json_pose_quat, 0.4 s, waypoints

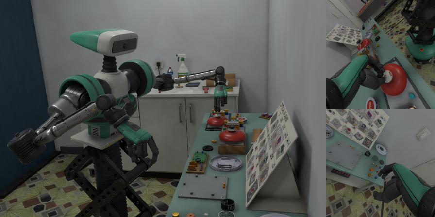R 429 -362 192, 0 0 -100, 100 9 0, 49, tips 15 14 124, 24 79 125, 6 79 125, -10 40 66, -21 39 60. L 358 543 96, 0 0 -100, -28 96 0, 12, tips 15 -34 124, 24 -61 125, 6 -61 125, -10 -41 62, -21 -39 56. Base. Camera 995 -1192 648, -48 83 -28, 88 48 -7
{"right": {"position": [0.429, -0.362, 0.192], "rotation": [0.000, -0.675, -0.738, -0.001], "gripper": 0.049, "thumb": [0.015, 0.014, 0.124], "index": [0.024, 0.079, 0.125], "middle": [0.006, 0.079, 0.125], "ring": [-0.010, 0.040, 0.066], "little": [-0.021, 0.039, 0.060]}, "left": {"position": [0.358, 0.543, 0.096], "rotation": [0.002, -0.141, 0.990, 0.001], "gripper": 0.012, "thumb": [0.015, -0.034, 0.124], "index": [0.024, -0.061, 0.125], "middle": [0.006, -0.061, 0.125], "ring": [-0.010, -0.041, 0.062], "little": [-0.021, -0.039, 0.056]}, "base": [0.000, 0.000, 0.000]}

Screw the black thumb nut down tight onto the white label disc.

{"right": {"position": [0.430, -0.363, 0.192], "gripper": 0.050, "little": [-0.022, 0.039, 0.059]}, "left": {"position": [0.391, 0.541, 0.101], "rotation": [0.001, -0.238, 0.971, 0.001], "gripper": 0.010, "thumb": [0.015, -0.033, 0.124], "index": [0.024, -0.060, 0.125], "middle": [0.006, -0.060, 0.125], "little": [-0.021, -0.039, 0.057]}}
